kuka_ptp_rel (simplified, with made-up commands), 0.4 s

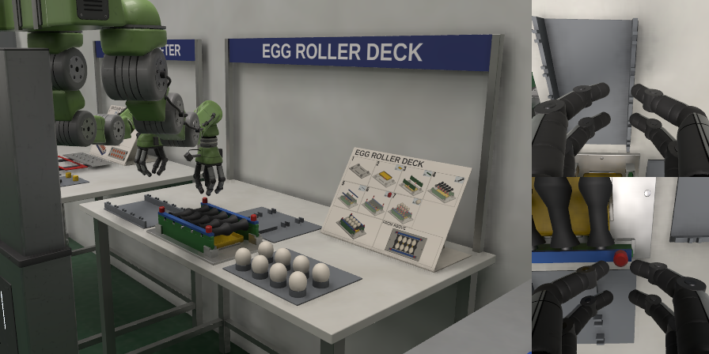R joints -38 54 3 40 139 120 89, 557 179 968, 0 0 -100, 3 100 0, 21, tips 18 -19 146, 18 18 146, -18 17 145, -18 -16 145. L joints 32 14 54 38 129 136 -86, 517 474 989, 0 0 -100, 100 -5 0, 22, tips 18 18 147, 18 -19 147, -18 -19 147, -18 19 146. Torso joints 792. Base. Camera -535 -1260 1434, 67 71 -23, 73 -68 0

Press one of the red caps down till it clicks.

R: GRIP(13.1)
R: SET_thumb({thumb_x 0.0, thumb_y 3.3, thumb_z 1.0})
R: SET_index({index_x 0.0, index_y -3.9, index_z 1.1})
R: SET_middle({middle_x 0.0, middle_y -3.4, middle_z 1.0})
R: SET_ring({ring_x 0.0, ring_y 2.3, ring_z 1.0})
L: PTP_REL {A1 0.00, A2 -0.07, A3 0.07, A4 0.03, A5 -0.02, A6 0.04, A7 -0.03}
L: GRIP(21.6)
